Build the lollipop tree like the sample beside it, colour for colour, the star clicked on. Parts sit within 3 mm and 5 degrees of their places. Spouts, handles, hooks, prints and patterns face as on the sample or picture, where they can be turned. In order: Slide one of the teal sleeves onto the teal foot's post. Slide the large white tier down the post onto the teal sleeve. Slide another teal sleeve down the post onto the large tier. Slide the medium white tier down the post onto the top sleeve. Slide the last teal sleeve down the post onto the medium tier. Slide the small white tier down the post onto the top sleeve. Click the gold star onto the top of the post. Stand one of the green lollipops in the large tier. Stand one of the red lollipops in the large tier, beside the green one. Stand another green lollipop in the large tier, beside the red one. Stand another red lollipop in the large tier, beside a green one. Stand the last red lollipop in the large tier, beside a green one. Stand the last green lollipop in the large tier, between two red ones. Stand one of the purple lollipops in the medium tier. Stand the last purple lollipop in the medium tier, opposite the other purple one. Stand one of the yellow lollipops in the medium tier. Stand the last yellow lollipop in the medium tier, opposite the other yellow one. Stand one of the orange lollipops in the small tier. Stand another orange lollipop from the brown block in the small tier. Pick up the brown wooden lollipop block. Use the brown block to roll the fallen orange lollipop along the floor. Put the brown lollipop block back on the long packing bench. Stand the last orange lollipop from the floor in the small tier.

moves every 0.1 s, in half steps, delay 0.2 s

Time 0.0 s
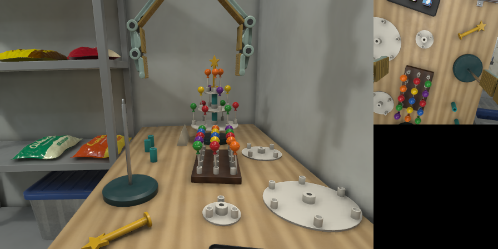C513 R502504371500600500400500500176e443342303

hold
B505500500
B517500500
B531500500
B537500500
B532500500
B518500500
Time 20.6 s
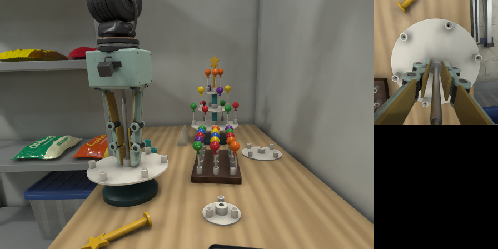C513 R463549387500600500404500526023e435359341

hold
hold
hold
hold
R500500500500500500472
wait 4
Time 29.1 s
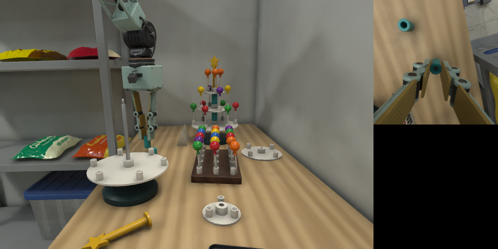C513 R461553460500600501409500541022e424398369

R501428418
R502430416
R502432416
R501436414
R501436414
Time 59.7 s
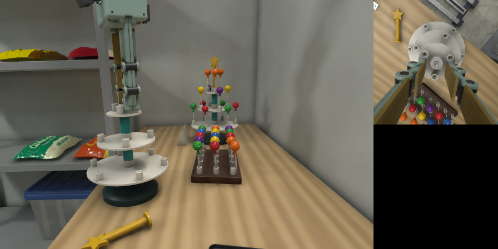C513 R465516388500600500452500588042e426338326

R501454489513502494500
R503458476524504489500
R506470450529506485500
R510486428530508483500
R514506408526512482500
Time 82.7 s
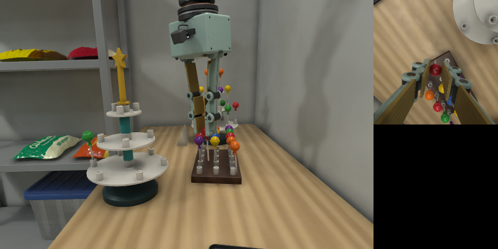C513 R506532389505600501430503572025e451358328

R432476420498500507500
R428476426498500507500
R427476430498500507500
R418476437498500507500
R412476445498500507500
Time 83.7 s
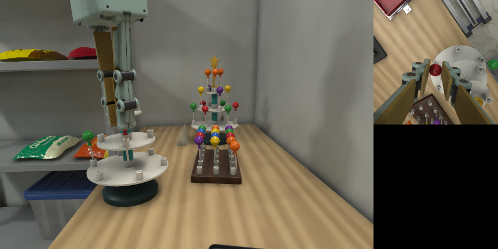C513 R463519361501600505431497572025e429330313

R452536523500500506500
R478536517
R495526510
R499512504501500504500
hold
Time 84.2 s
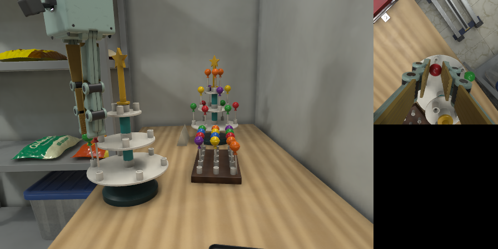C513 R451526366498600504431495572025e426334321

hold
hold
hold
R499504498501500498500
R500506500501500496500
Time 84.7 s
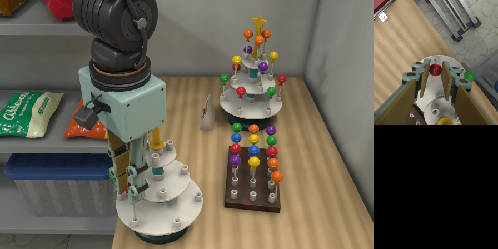C536 R475630380497600505431494572025e451438335

R500510500
R501512502
R500514500
R498512501
R500512500
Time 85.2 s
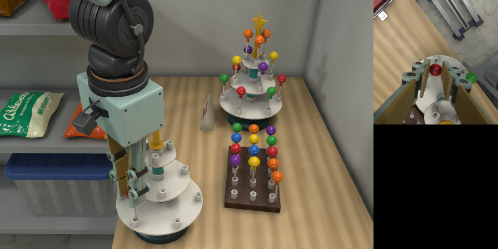C536 R475633380499600505431495572025e451440336

R500512500
R501512502
R501510502499500498507
R500506500
hold
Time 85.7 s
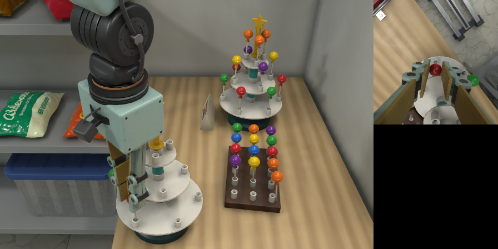C536 R475636380499600505431495572025e452442338

hold
hold
hold
R500480500
R502458499
R510430497
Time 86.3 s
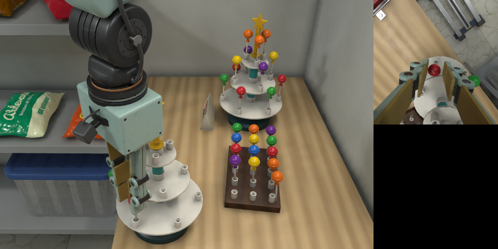C536 R475635380499600505431496572032e451441338

R522416498500498500500
R549418502498496499500
R577436506
R600470514498498499500
R610494517498498499500
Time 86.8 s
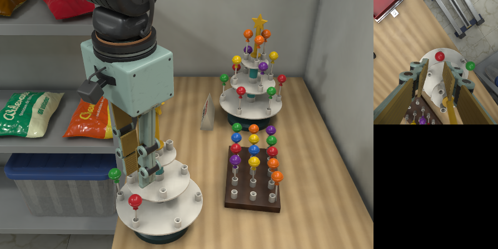C536 R482617380500600505430497571032e448431328

R607512530
R603522544497498497500
R590526563498496494500
R576526579
R561526592500498494500
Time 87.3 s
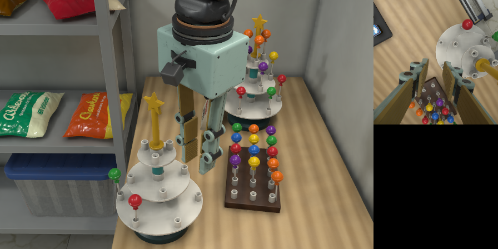C536 R512617390500600502428498569032e463442330

R549526600500498494500
R536526606
R530524608503498495500
R526524609503496495500
R523526610503496495500
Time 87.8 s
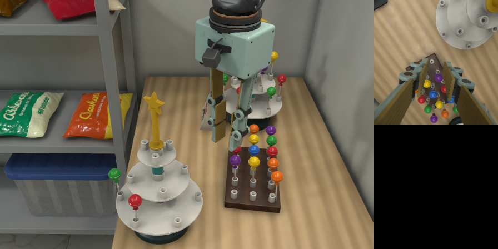C536 R524623416501600500427501568032e469461346

R523530610503498495500
R523532610503498495500
R524538608
R522544602505496494500
R518552582
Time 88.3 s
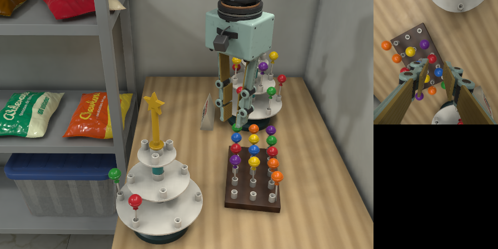C536 R530630445502600498425503566032e471486362

R512554561505498494500
R508546533
R503532516
R501516504
hold
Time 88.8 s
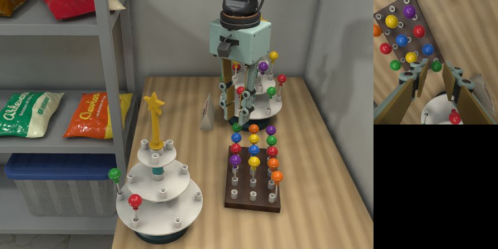C536 R533641458505600498424505565032e472504371

hold
hold
R501510502500498500500
R501518502
R501528502
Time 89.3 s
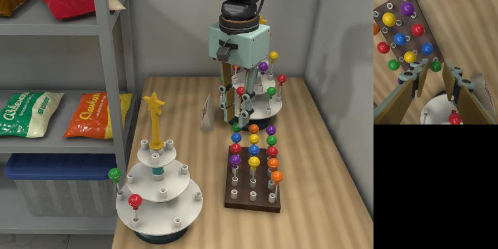C536 R534642458505600500424504564032e472504370

R500528500
R500522500
R500514500
R500506500
hold
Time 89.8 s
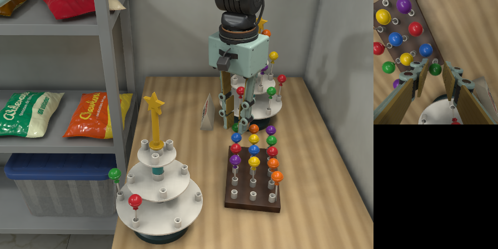C536 R534648459505600499423504564032e473508371

hold
R500500500500500500492
hold
R500502500
hold
hold
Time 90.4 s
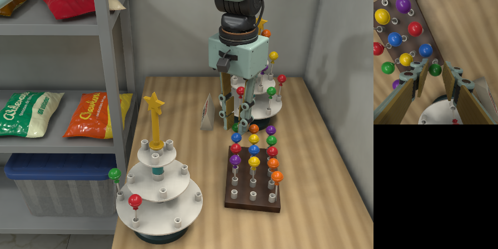C536 R534649459505600500423504564025e473508372

hold
R500464500
R498426499500498500500
R498394492501488502500
R497396484499476502500
R498408459499466504500
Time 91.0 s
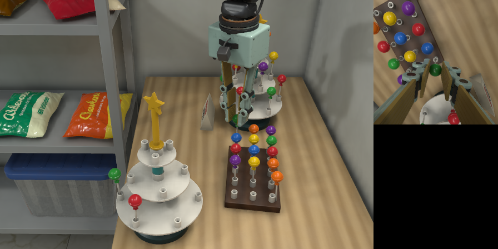C536 R533636458505600500421504561025e471499369

R495422435499464504500
R494452410499466504500
R489482395497468505500
R477498390497470505500
R469500390495472506500
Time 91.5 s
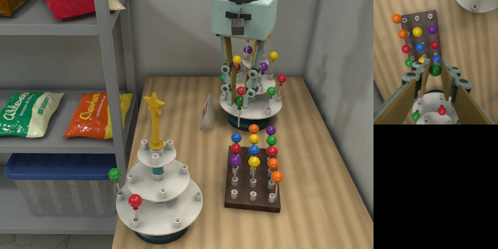C536 R532620440503600503406502534025e470474355

R458500396495472506500
R451502398495472506500
R447502399495472506500
R443500402495472506500
R442504405495470506500
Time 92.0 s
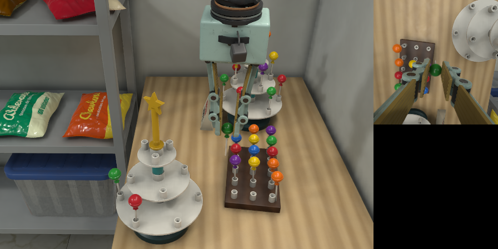C536 R520620412500600503400500508025e467455341

R440506403495470506500
R440512405496470507500
R443520413496468507500
R450530431495470506500
R461540453495474506500
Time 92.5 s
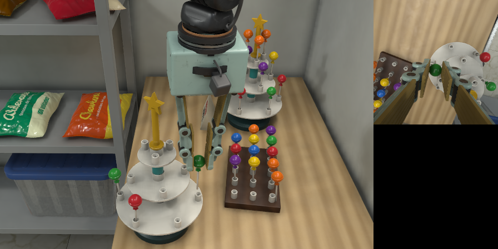C536 R506622389497600503401498483025e464444332

R477538478495482506500
R489528491497490503500
R496514501
R499504502498498501500
hold
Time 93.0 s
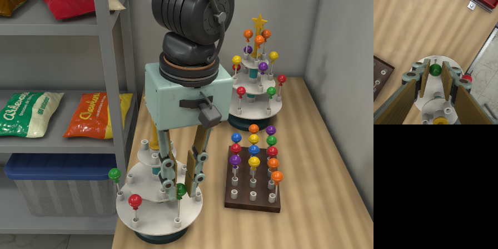C536 R499630380494600501406495466025e464444332

R500500500
hold
R500504500499500502500
R501506502
R502510501
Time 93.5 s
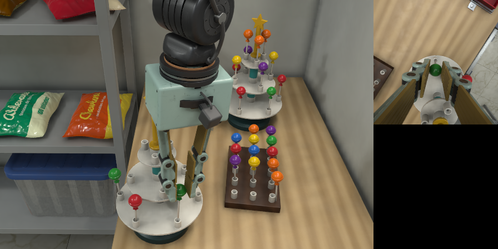C536 R499630380494600500406494466025e465445333

R500512500
R500514500
R500514500
R499512498
R498512499
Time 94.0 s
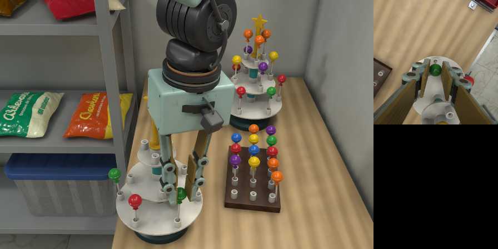C536 R499633381493600499406493466025e466448335

R498512501
R500510500500500500507
hold
R500502500
hold
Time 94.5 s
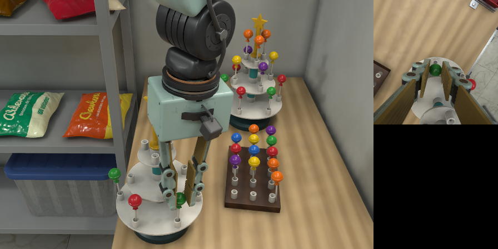C536 R499636380493600499406493466030e467449336

hold
hold
R502480499
R507462504
R530460518501496498500
R555476538499490496500
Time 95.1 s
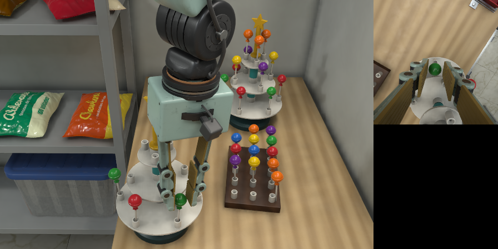C536 R499634381493600499406493466032e466447334

R573492555499488496500
R575502567499488496500
R565506579501488496500
R556508588502488493500
R545508593504488493500
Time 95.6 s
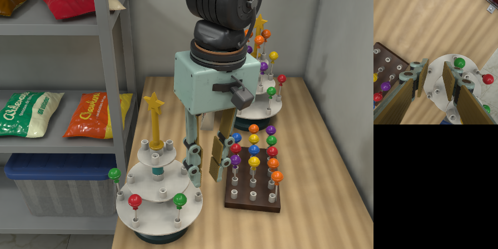C536 R513629391495600498409495458032e470452337

R538508597504488493500
R534510598502490493500
R531512597503490491500
R529522596503488491500
R527530590504486493500
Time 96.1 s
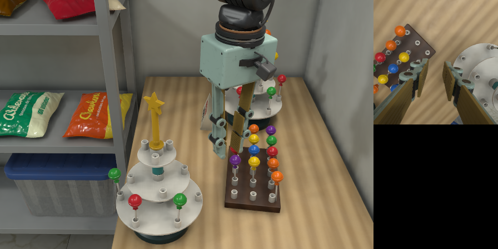C536 R525630416498600497414497449032e472467349

R521540571504488493500
R514544546505490494500
R507536525507494494500
R505526511505496496500
R499512502
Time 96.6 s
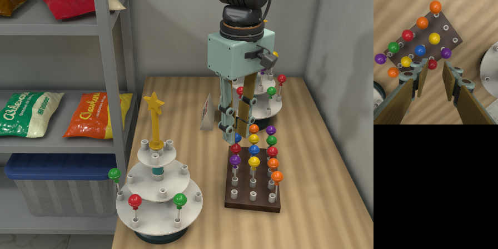C536 R531639437503600497420501439032e473486361

R500504500
hold
hold
R500508500501500498500
R502518499
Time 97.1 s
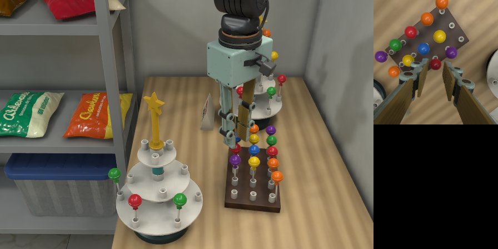C536 R531642437504600499421503439032e473486361

R500526500
R502530499
R500522500
R500514500
hold
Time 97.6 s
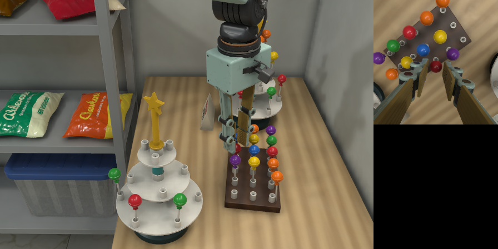C536 R532647437505600499421504439032e474489362

R500502500
hold
R500500500500500500492
R500502500
hold
hold
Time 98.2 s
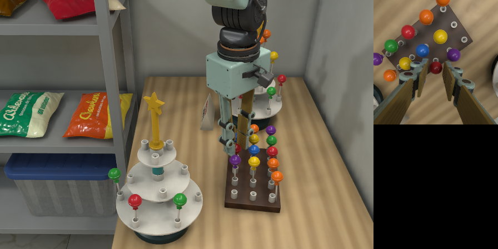C536 R532648437505600499421504439029e474490362

hold
hold
R498466501
R491432498
R459426489502504499500
R427450480500506500500
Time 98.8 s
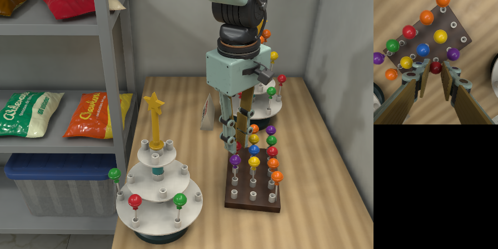C536 R532644437506600500421504439025e474488362

R405466474498508501500
R401466475498508501500
R402468473498508501500
R402470473499508502500
R400472474499508502500
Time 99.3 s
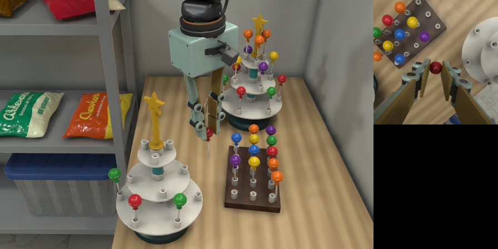C536 R508631431507600501417507444025e458465357

R400474472499508502500
R400480472497508503500
R407488469497510503500
R422504471497508503500
R442518474499508504500
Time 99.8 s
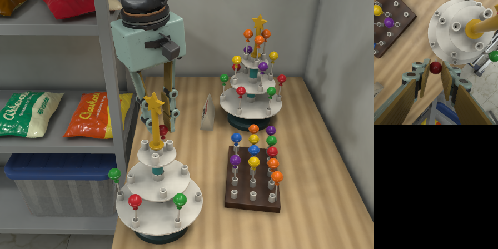C536 R482625423508600501413508451025e443451353

R468526484499506504500
R489522491
R499514496
hold
hold
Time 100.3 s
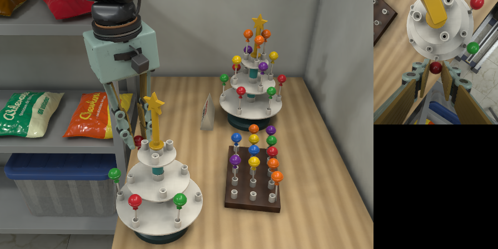C536 R474630419507600501411506454025e440450354

hold
R500502500
R500506500
R500510500
R500512500
R500512500
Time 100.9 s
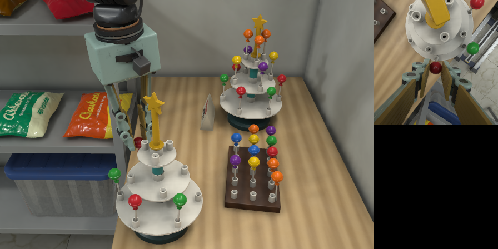C536 R474631419506600501411506454025e440451355

R502512499
R502512499
R500512500
R500512500
R500510500500500500507
